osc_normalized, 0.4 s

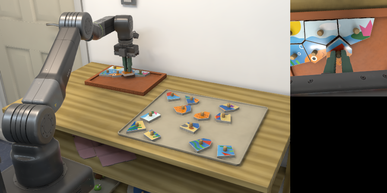R 791 152 54, -1 0 -100, 9 -100 0, 11. Base. Camera -525 -791 683, 76 49 -44, 52 -85 -5

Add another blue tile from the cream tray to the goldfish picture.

[0.006, -0.001, -0.063, 0.000, 0.000, 0.000, 0.87, 0.000, 0.000, 0.000]
